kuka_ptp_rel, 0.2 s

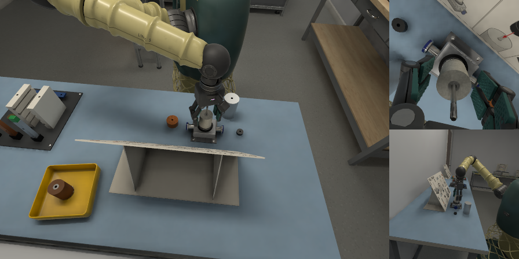R joints 147 50 44 123 -60 -76 56, 581 -238 954, 0 -1 -100, -2 -100 1, 72. Torso joints 455. Base. Camera 969 -422 1504, -52 19 -83, 31 95 3

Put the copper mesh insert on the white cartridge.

GRIP(71.6)
